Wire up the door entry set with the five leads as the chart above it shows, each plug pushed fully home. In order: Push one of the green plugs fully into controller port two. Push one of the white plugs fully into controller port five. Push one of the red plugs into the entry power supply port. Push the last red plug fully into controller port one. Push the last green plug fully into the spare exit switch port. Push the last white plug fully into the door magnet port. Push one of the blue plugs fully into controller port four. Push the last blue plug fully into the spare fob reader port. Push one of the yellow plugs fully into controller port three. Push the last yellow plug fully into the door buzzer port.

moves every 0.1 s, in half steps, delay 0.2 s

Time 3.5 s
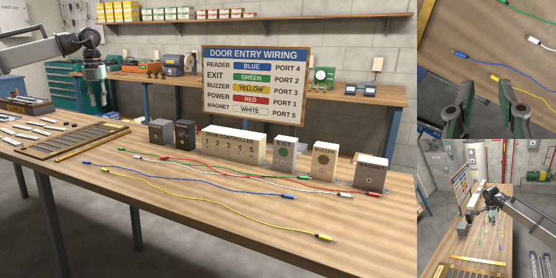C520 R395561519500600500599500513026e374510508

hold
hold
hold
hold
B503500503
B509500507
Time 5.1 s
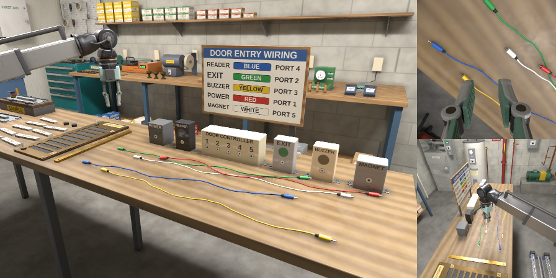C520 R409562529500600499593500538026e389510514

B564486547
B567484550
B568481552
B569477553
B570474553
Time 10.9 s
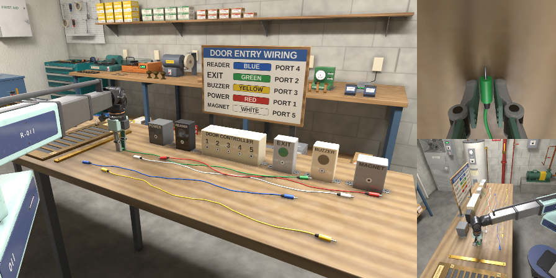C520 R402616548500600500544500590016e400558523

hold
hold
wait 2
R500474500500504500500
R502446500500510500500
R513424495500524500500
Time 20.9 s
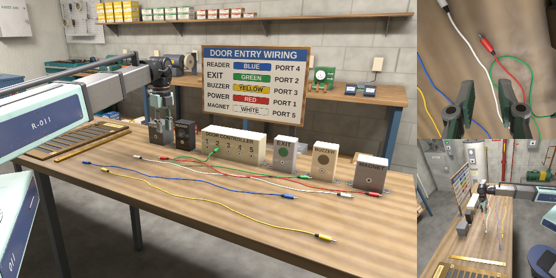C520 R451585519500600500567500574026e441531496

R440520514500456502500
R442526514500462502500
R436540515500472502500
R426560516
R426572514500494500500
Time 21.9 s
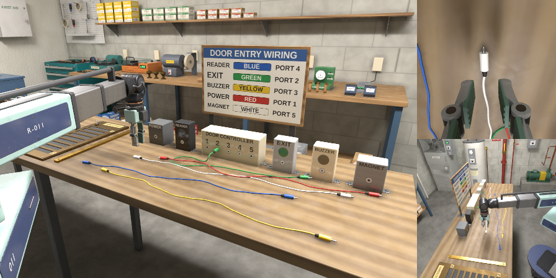C520 R426603524500600500540500592026e420546500

R500500500
hold
R500502500
R500518500
R500536500
R500554500
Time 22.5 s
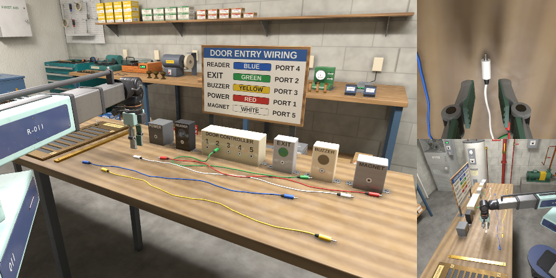C520 R426604524500600500540500592026e420547500

R498558500
R498552500
R500540500
R500524500
hold
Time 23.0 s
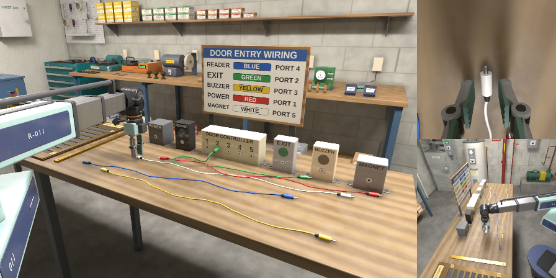C520 R425615524500600500540500592026e420556500

hold
R500500500500502500474
hold
hold
hold
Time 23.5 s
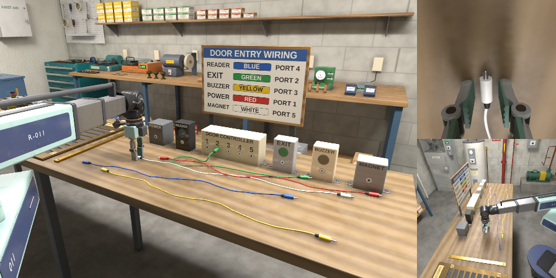C520 R425616524500600500540500591012e420558500

hold
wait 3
R500472500500504500500
R502442498500510500500
R515422494500524500500
R531422489500536500500
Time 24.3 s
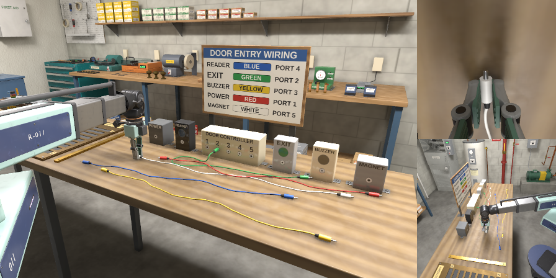C520 R425613524500600500542500591011e420554500

R558440480500544500500
R579462472500548500500
R598482466500550500500
R609492464500550500500
R615498460500550500500
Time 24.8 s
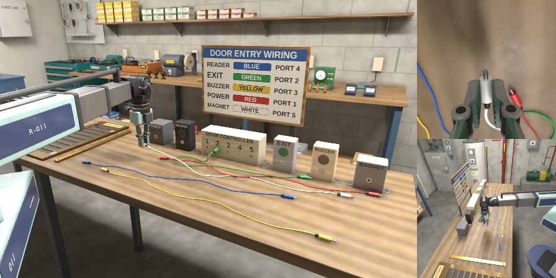C520 R438601520499600500568500574011e430544496

R617500458500550498500
R619500459500550498500
R619500461498550498500
R617500460498550500500
R617500460500548500500
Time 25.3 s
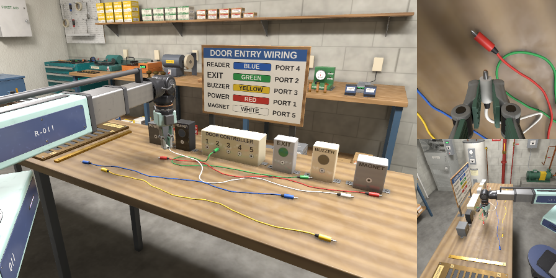C520 R465601511500600500591500541011e451544489

R617500458500548500500
R617500458500550498500
R617500460500550498500
R617500460500550500500
R617500460500550500500
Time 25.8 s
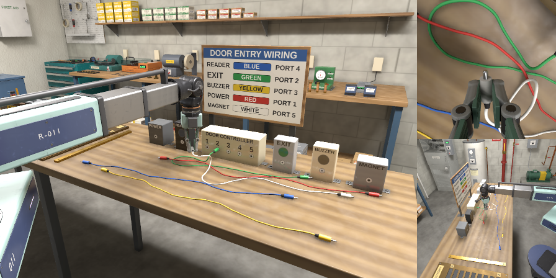C520 R487601503500600500600500510011e473544483

R617500460498550500500
R615502460498550500500
R613504462500548498500
R608512468500548498500
R599522475500544498500
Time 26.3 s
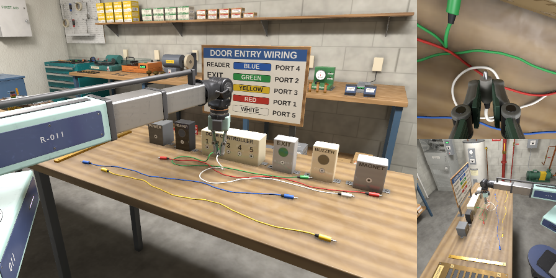C520 R514601494500600500595500470011e495544477

R584534485500536500500
R567542493500526500500
R542534501
hold
hold
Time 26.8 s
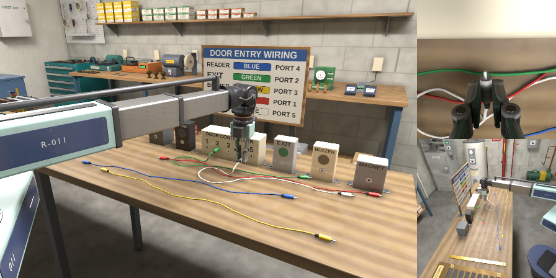C520 R529607492500600500587500451011e510550475

hold
hold
hold
hold
hold
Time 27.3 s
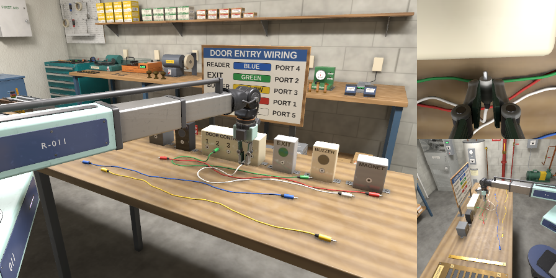C520 R529608492500600500587500450011e511551475

hold
hold
hold
R510500517
R519500532
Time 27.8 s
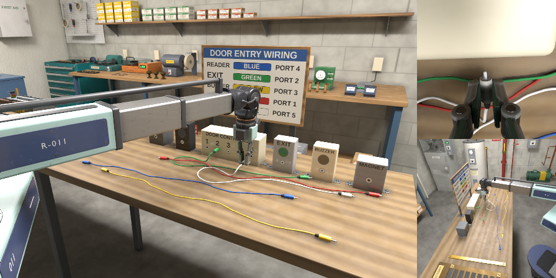C520 R529608492500600500587500450011e511551475

R525500543
R525500543
R522500537500502500500
R519500532
R517500528
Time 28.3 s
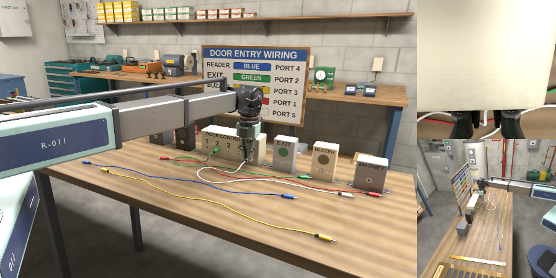C520 R534608500500600500587500450011e516551482

R515502528
R515502526
R510502517
R505502509
R500502500
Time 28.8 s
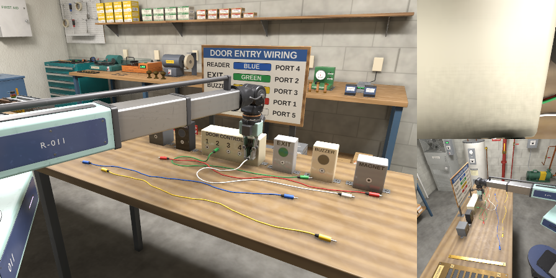C520 R535608502499600499586500450011e518551486

R498502498
hold
hold
R498500500500498500515
hold
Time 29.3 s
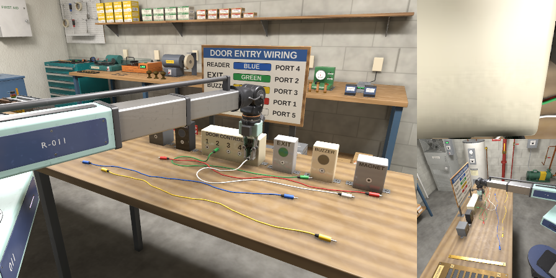C520 R535608502500600500586500450011e517551485

hold
hold
R495488491
R486468480
R473454475500494500500
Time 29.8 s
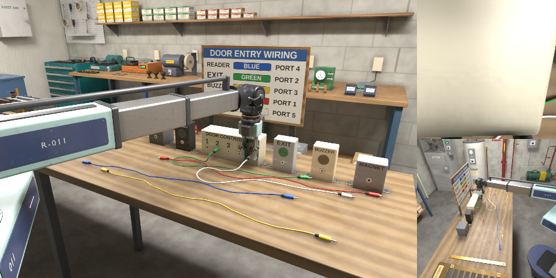C520 R535608502500600500587500450026e517550484

R460456482500484500500
R444470496500472500500
R430484511500462500500
R426494518500458500500
R429498520500458500500
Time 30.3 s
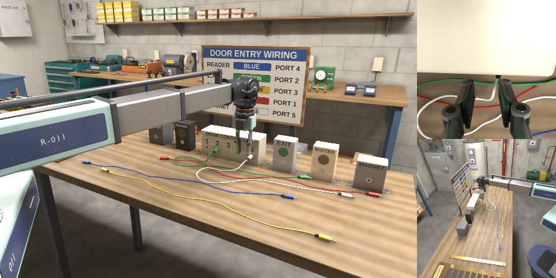C520 R526600499500600500593500462026e508544481

R438500519500456500500
R442500520500454500500
R442500518500452500500
R440500520500452500500
R436500519500452502500
